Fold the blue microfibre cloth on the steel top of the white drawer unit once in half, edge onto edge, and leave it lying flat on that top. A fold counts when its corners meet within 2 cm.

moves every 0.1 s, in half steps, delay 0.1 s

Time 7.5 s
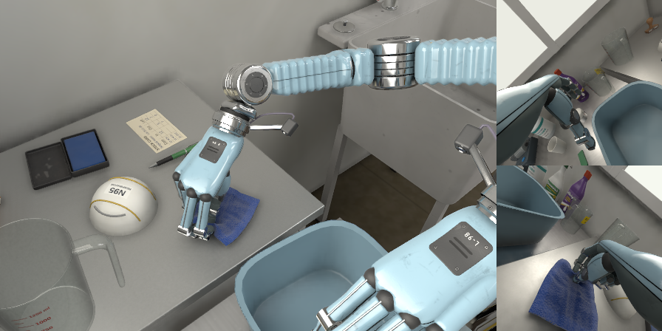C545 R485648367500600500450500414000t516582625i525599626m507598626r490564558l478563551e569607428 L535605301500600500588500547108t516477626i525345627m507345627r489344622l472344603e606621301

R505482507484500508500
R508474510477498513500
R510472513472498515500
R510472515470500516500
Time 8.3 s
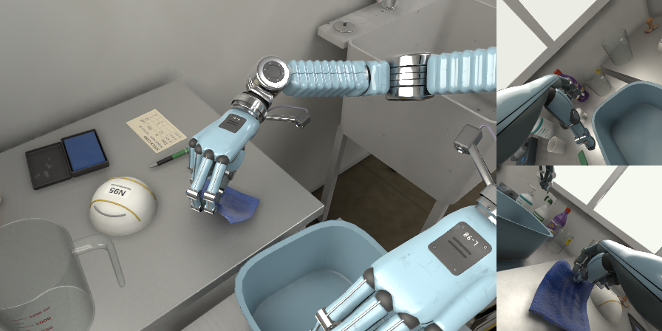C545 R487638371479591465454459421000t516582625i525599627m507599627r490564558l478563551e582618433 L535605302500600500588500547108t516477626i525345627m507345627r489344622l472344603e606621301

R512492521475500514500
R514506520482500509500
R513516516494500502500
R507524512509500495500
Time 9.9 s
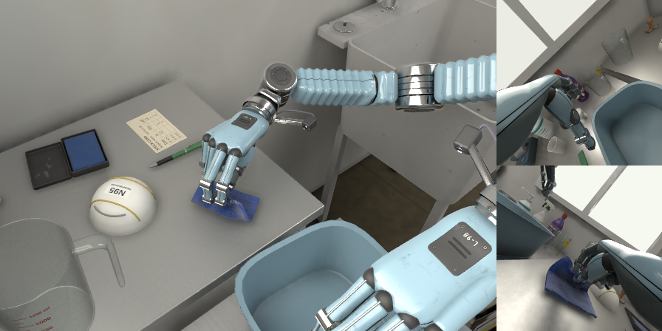C545 R491642377476588459455453424000t516582625i525599627m507599627r490564558l478563551e588625433 L535605301500600500588500547108t516477626i525345627m507345627r489344622l472344603e606621301

R501502504504496499500
R501504508509492496500
R501506513515488494500
R502508516519484493500
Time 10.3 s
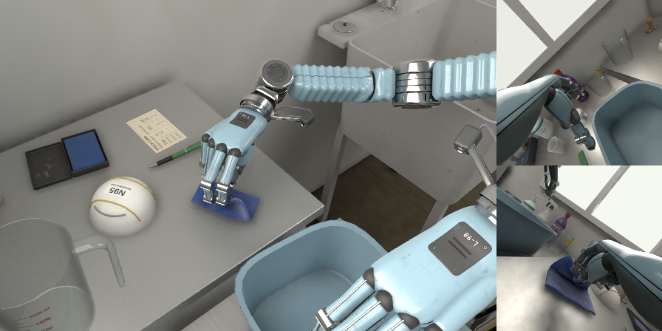C545 R491643378480590462458457420000t516582625i525599627m507599627r490564558l478563551e586623433 L535605301500600500588500547108t516477626i525345627m507345627r489344622l472344603e606621301

R503508518519482493500
R503508518518482491500
R501506514514488492500
R502502510511492496500
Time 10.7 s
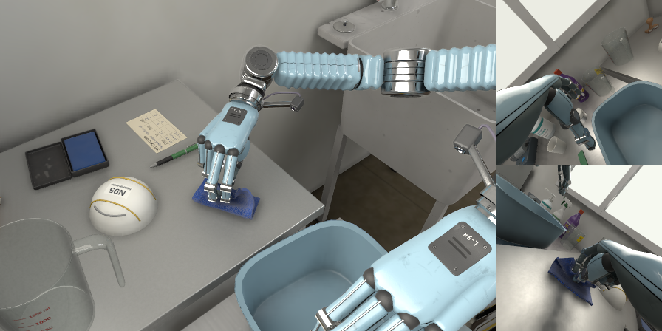C545 R492645382489596473467471410000t517582625i525599627m506598626r490564558l478563551e579616433 L535605301500600500588500547108t516477626i525345627m507345627r489344622l472344603e606621301

hold
hold
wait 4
R503500501t500502499i499498499m500499499r500500502l501500502
R503500503t500495501i500503501m500504501r500499509l502497505
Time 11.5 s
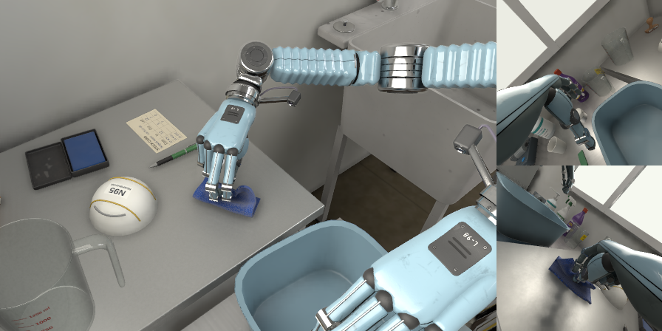C545 R492645383491597476468474409000t517582625i525599627m506598626r490564558l478563551e577613432 L535605301500600500588500547108t516477626i525345627m507345627r489344622l472344603e606621301

R503498503t499490503i500509501m500509501r500499508l501499507
R503496503t499488504i501510501m500510501r500499510l501499504
R503494503t500492502i500507500m500507500l501500502
R505486507t501497499i500503500r500499504l501500502
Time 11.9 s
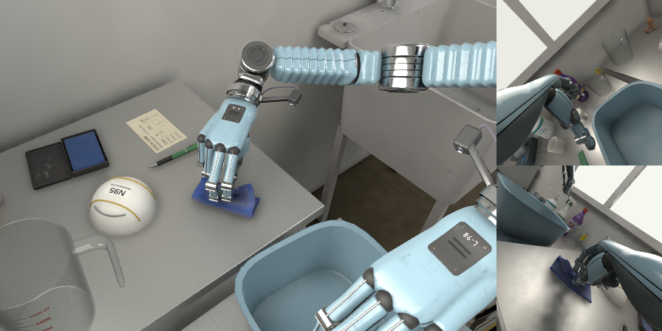C545 R493645384491597476468474409017t516573628i525606628m507606627r491563567l479561558e578613433 L535605301500600500588500547108t516477626i525345627m507345627r489344622l472344603e606621301

R506476510t501497498i500503500m500504500r500501502
R506462510i500503500m500503500l501500502e503478518
R505452509t499492500l501500502
R505440509t500497499i500504500m500503500l501500502
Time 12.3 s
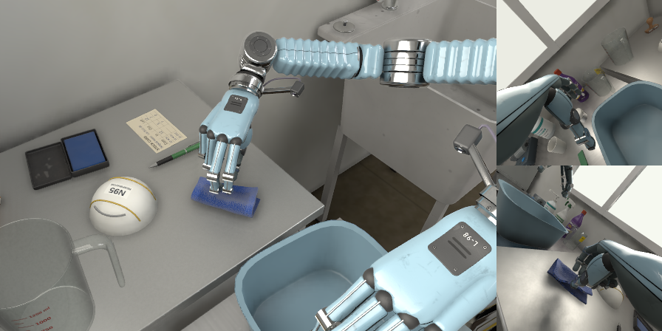C545 R493640386491597476468474409027t516568628i526611627m507611627r491563571l479561560e579611436 L535605301500600500588500547108t516477626i525345627m507345627r489344622l472344603e606621301

R505434509t500501498i500501500m500501500
R505444507t500498500i500505500m500505500l501500502
R504462505
R501482502499500498500i500503500
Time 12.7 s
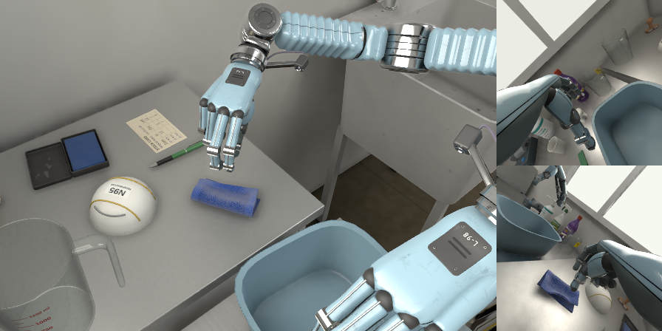C545 R494628388491597476468474409033t516565627i525614627m507614627r491563572l480561562e579605439 L535605301500600500588500547108t516477626i525345627m507345627r489344622l472344603e606621301

hold
hold
hold
R501500497500506500500t500493500i500507500m500506500
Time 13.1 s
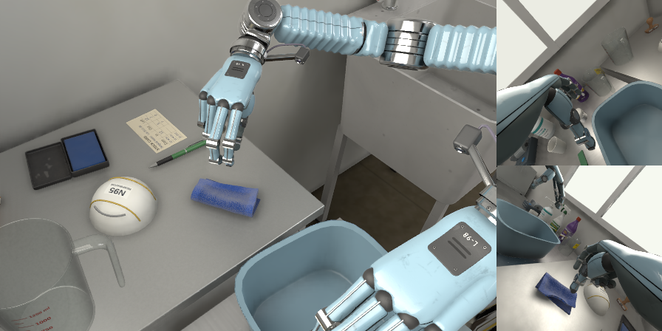C545 R494625388492597476468474409039t516561627i525617627m507617627r491563572l480561562e578604439 L535605301500600500588500547108t516477626i525345627m507345627r489344622l472344603e606621301

R500504496501514497500t500487500i500513500m500512500
R500506496503522497500m500511500
R500508494503528497500
R499510492502534495500
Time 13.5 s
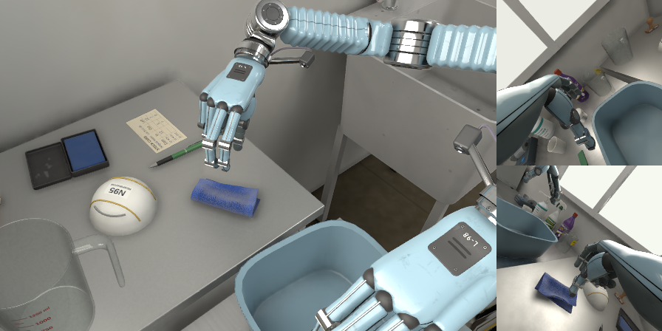C545 R494626388491597478459476412059t516552628i525628628m507627627r491563572l480561562e582605442 L535605301500600500588500547108t516477626i525345627m507345627r489344622l472344603e606621301

R499510492502536495500e536486531
R499508492502534495500e531476529
R499510492502534495500e523470525
R499510492502536495500
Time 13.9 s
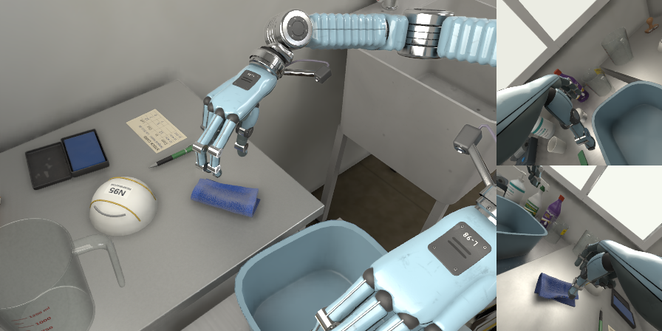C545 R494629386490598482437480425063t516550628i525629627m507629627r491563572l480561562e589602448 L535605301500600500588500547108t516477626i525345627m507345627r489344622l472344603e606621301

R499510492502536495500
R498510490502534495500
R498510490502534495500
R499510492502534495500
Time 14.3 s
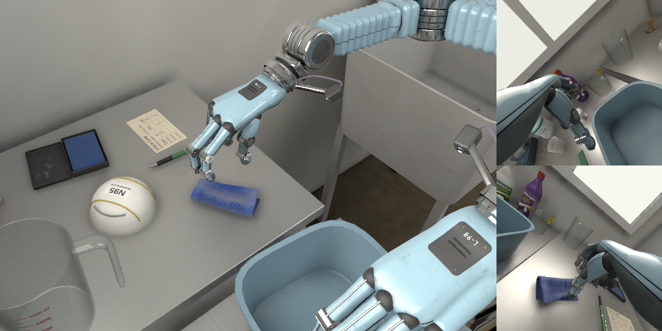C545 R493631385490599487418485444063t516550628i525629627m507629627r491563572l480561562e591593452 L535605301500600500588500547108t516477626i525345627m507345627r489344622l472344603e606621301

R497508493502536495500
R497510493502536495500
R495508491503536497500
R496510491503536497500
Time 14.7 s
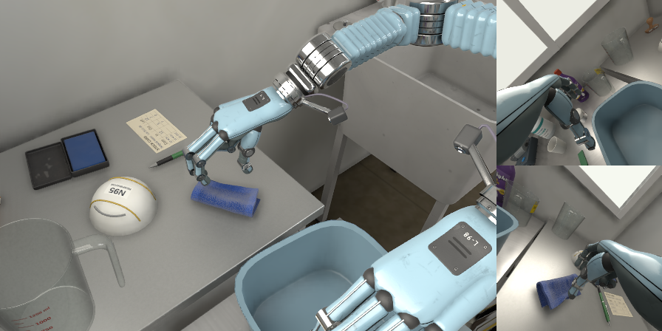C545 R493634383492599491406489467063t516550628i525629627m507629627r491563572l480561563e589597450 L535605301500600500588500547108t516477626i525345627m507345627r489344622l472344603e606621301

R497508493502536495500
R497510493502536495500
R497510493504534494500
R497510493504534494500
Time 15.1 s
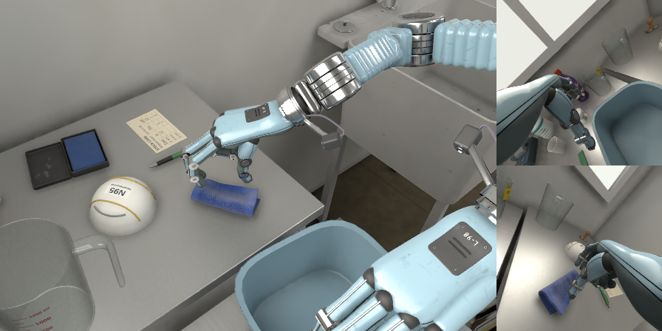C545 R492636382493600495400493494063t516550628i525629627m507629627r491563572l480561563e583605443 L535605301500600500588500547108t516477626i525345627m507345627r489344622l472344603e606621301

R497510493504534494500
R497510493502534495500
R497508493502530495500
R497506493503522497500
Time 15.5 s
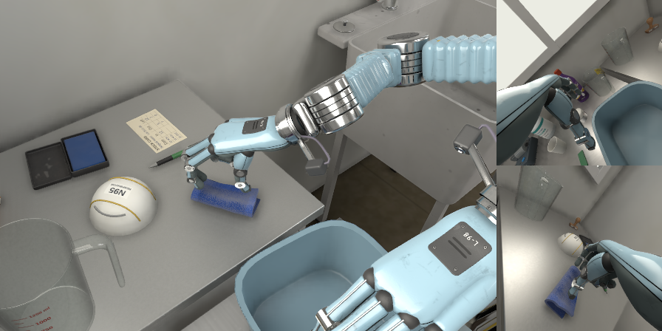C545 R491638381497600498402497520063t516550628i525629627m507629627r491563572l480561563e576610433 L535605301500600500588500547108t516477626i525345627m507345627r489344622l472344603e606621301

R500504496503514497500
R501500497502508499500
R502500499500502500500
R500500500
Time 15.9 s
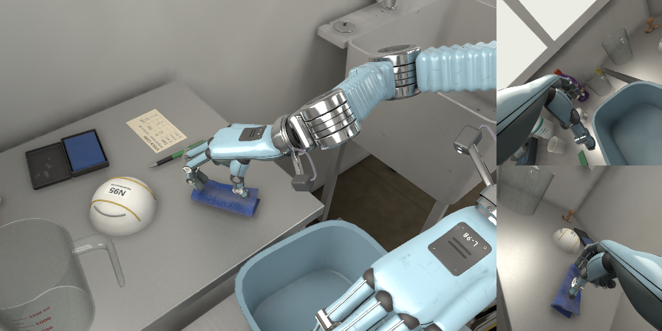C545 R491639380499600500405499532063t516550628i525629627m507629627r491563572l480561563e572612427 L535605301500600500588500547108t516477626i525345627m507345627r489344622l472344603e606621301

hold
R500500500
R501510502
R501522502502504499500
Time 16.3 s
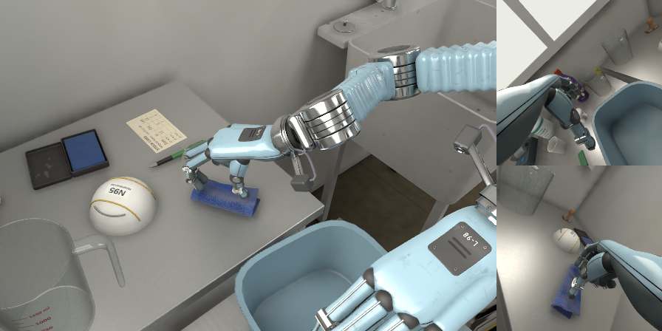C545 R491639380499600500405499532063t516550628i525629627m507629627r491563572l480561563e572612427 L535605301500600500588500547108t516477626i525345627m507345627r489344622l472344603e606621301

R502524499502512499500
R501518497500520500500
R503516497500524500500
R504514499500526500500
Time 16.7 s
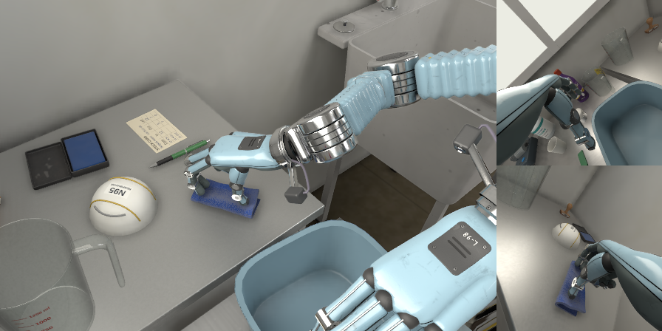C545 R491644380499600501408499540063t516550628i525629627m507629627r491563572l480561563e571615424 L535605301500600500588500547108t516477626i525345627m507345627r489344622l472344603e606621301

R504512499500520500500
R503508497500514500500
hold
hold
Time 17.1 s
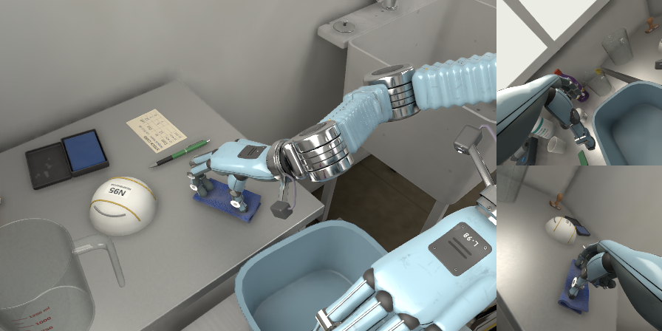C545 R491646379499600500415499553063t516550628i525630627m507629627r491563572l480561563e569618418 L535605301500600500588500547108t516477626i525345627m507345627r489344622l472344603e606621301

hold
R501504502
R501508502t501498500i500499500
R503510501500502500500m500501500
R503510501500504500500t501498500
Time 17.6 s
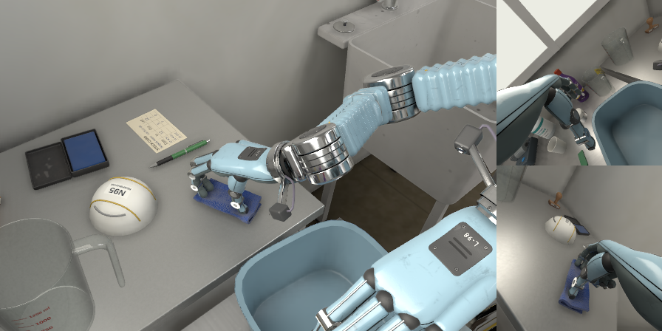C545 R491647379499600501416499554063t516550628i525629627m507629627r491563572l480561563e569618418 L535605301500600500588500547108t516477626i525345627m507345627r489344622l472344603e606621301

R502510499500506500500
R502510499501506497500t500498500
R502510499501506497500
R504512499500508500500m500500501
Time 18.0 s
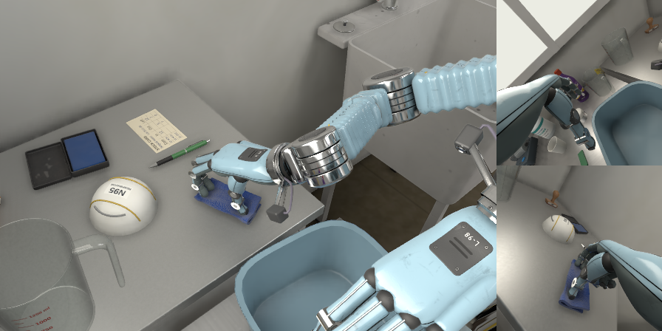C545 R492647379499600501418499557064t516549628i525629627m507629627r491563572l480561563e569618416 L535605301500600500588500547108t516477626i525345627m507345627r489344622l472344603e606621301

R504510499500508500500i500501500
R502510499502506499500
R502512499501504497500t501499500
hold
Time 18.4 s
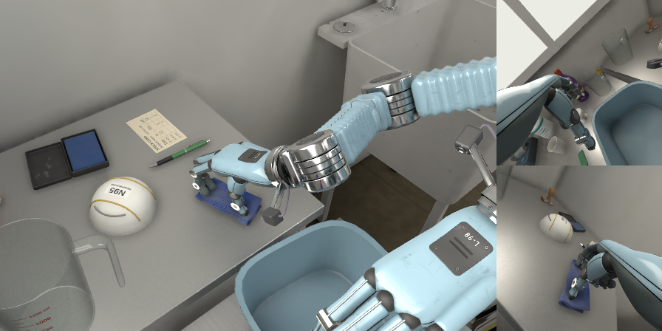C545 R492647379498600501421498561064t516548628i525629627m507629627r491563572l480561563e568619414 L535605301500600500588500547108t516477626i525345627m507345627r489344622l472344603e606621301

hold
R502510499500500500500m500501500
Ri501501501
hold
Rt501500500
R502502499
R501486497i500501500
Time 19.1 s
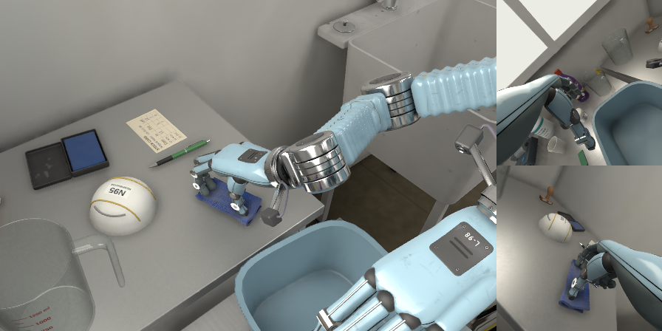C545 R492647379498600501422498562064t516548628i526629628m507629627r491563572l480561563e568619414 L535605301500600500588500547108t516477626i525345627m507345627r489344622l472344603e606621301

R500474500
R501466504500494500500
R502468506500486500500
R500478506500476500500t499500500
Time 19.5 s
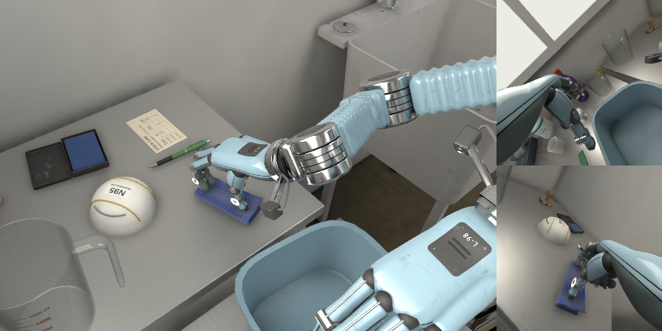C545 R492642379499600501421499561065t517549628i526630628m507630627r491563572l480561563e567617415 L535605301500600500588500547108t516477626i525345627m507345627r489344622l472344603e606621301

R501484508500470500500i500499500
R502484510500468500500
R502484510499466498500
R501486508499466498500
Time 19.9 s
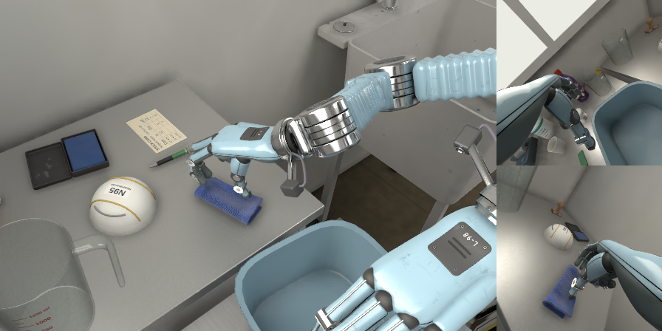C545 R492638381499600501410499543065t516549628i526629628m507630627r491563572l480561563e570614423 L535605301500600500588500547108t516477626i525345627m507345627r489344622l472344603e606621301

R501486508500466500500e525474548
R502484510500466500500
R504484509500468500500
R504486509500468500500
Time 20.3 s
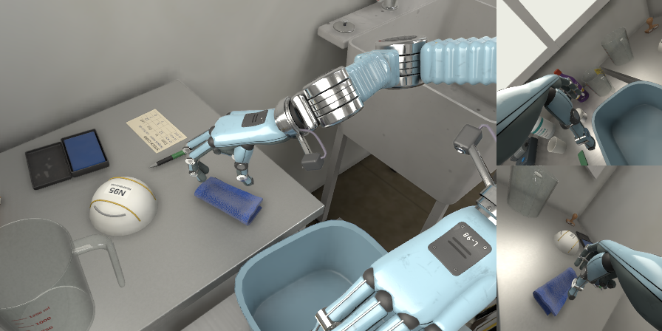C545 R492635383500600501402500518065t516549628i526629628m507630627r491563572l480561563e576609434 L535605301500600500588500547108t516477626i525345627m507345627r489344622l472344603e606621301

R502486510500466500500
R502484510499466498500
R502484510497468499500
R502486510498468501500
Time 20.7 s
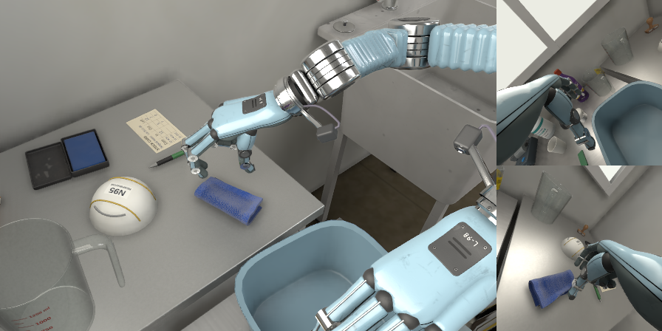C545 R493632385501600501400501493064t516549628i526629628m507630627r491563572l480561563e581603442 L535605301500600500588500547108t516477626i525345627m507345627r489344622l472344603e606621301

R502486510500468500500
R501486508500470500500
R500488506500474500500m500499500
R502492506500482500500
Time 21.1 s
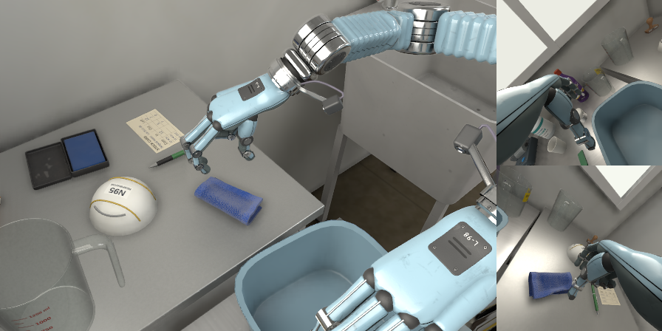C545 R493629387500600500405501469065t516549628i526629628m507630627r491563572l480561563e585599447 L535605301500600500588500547108t516477626i525345627m507345627r489344622l472344603e606621301

R501494502500490500500
hold
hold
hold
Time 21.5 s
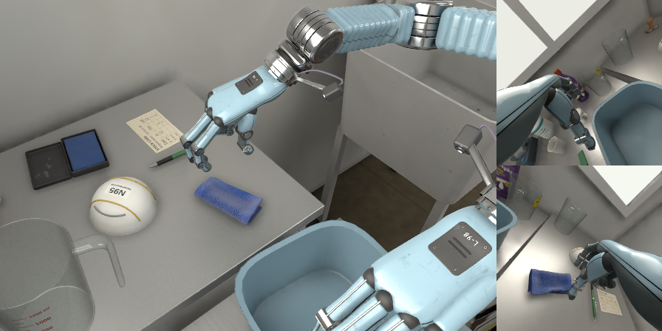C545 R493628388500600501408501460064t516549628i526629628m507629627r491563572l480561563e586597447 L535605301500600500588500547108t516477626i525345627m507345627r489344622l472344603e606621301

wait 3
R503500501
R503502501
hold
hold
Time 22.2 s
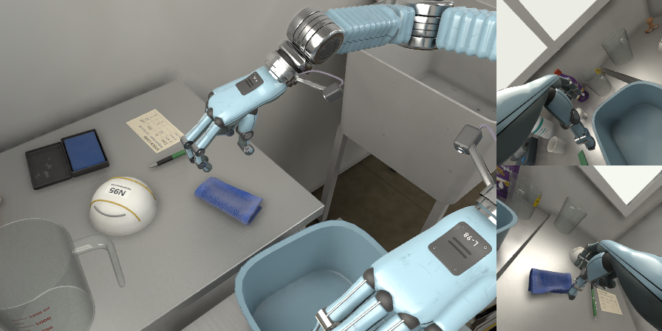C545 R493628388500600501408501461064t516549628i526629628m507629627r491563572l480561563e586597448 L535605301500600500588500547108t516477626i525345627m507345627r489344622l472344603e606621301

hold
hold
hold
hold
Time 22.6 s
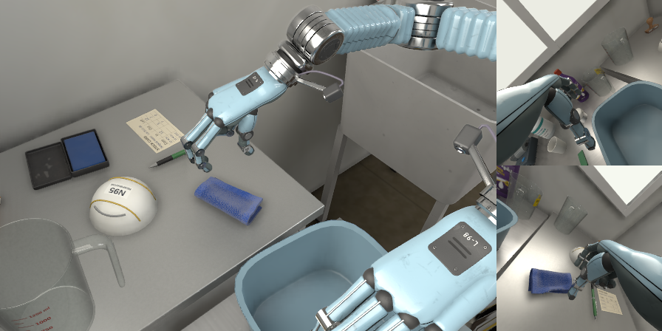C545 R493628388500600501408501461064t516549628i526629628m507629627r491563572l480561563e586597448 L535605301500600500588500547108t516477626i525345627m507345627r489344622l472344603e606621301

hold
hold
hold
hold
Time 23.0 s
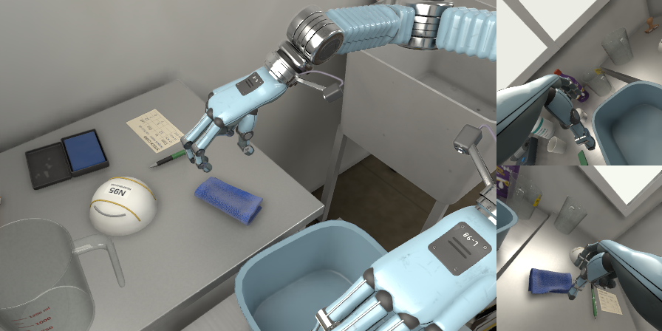C545 R493628388500600501408501461064t516549628i526629628m507629627r491563572l480561563e586597448 L535605301500600500588500547108t516477626i525345627m507345627r489344622l472344603e606621301

done
